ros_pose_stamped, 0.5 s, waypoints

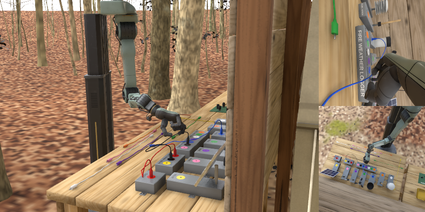R 411 -503 73, 25 -67 -70, 97 22 14, 13, tips 22 34 129, 23 79 130, 8 52 89, -14 48 79. Base. Camera 498 -2195 625, -10 97 -23, 100 9 -2
pose: {position: {x: 0.4109, y: -0.5028, z: 0.0728}, orientation: {x: 0.595, y: 0.703, z: -0.190, w: 0.341}}
gripper: {position: 0.0127}
thumb: {thumb_x: 0.0220, thumb_y: 0.0338, thumb_z: 0.1286}
index: {index_x: 0.0232, index_y: 0.0790, index_z: 0.1305}
middle: {middle_x: 0.0078, middle_y: 0.0523, middle_z: 0.0891}
ring: {ring_x: -0.0135, ring_y: 0.0484, ring_z: 0.0793}
base: {forward: 0.0000, left: 0.0000, turn_left: 0.000}

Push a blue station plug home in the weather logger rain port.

pose: {position: {x: 0.4612, y: -0.5267, z: 0.0681}, orientation: {x: 0.513, y: 0.756, z: -0.132, w: 0.385}}
gripper: {position: 0.0132}
index: {index_x: 0.0231, index_y: 0.0788, index_z: 0.1305}
middle: {middle_x: 0.0075, middle_y: 0.0525, middle_z: 0.0885}
ring: {ring_x: -0.0136, ring_y: 0.0489, ring_z: 0.0793}
